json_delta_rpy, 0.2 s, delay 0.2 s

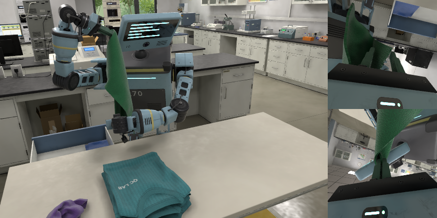R 322 -104 1398, -47 75 -47, -58 -66 -48, 3. L 355 -118 954, -89 -32 -34, 34 -94 -1, 44. Base. Camera 1576 210 1516, -93 -6 -37, -5 100 -3

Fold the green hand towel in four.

{"right": {"grip": 0.02}, "left": {"grip": 0.26}}
